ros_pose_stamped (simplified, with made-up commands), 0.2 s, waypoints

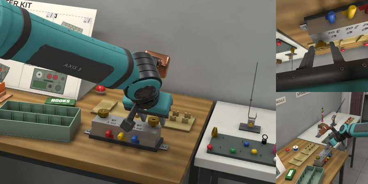R 656 -24 76, 62 23 -75, -35 94 0, 40. Camera -189 -631 581, 73 57 -39, 64 -77 6
pose: {position: {x: 0.6559, y: -0.0239, z: 0.0761}, orientation: {x: -0.167, y: 0.920, z: 0.064, w: 0.348}}
gripper: {position: 0.0404}

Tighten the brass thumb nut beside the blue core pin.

pose: {position: {x: 0.6573, y: -0.0242, z: 0.0755}, orientation: {x: -0.186, y: 0.955, z: 0.045, w: 0.225}}
